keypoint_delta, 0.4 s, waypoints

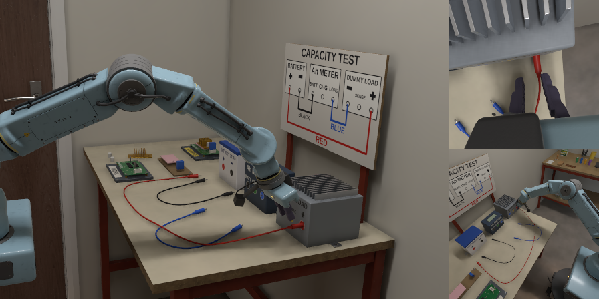R 163 467 1125, 40 90 18, 42 0 -91, 26. Base. Camera 551, 1 27 96, 100 -3 0

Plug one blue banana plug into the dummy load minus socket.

R411505537477501515496501526 B500500500
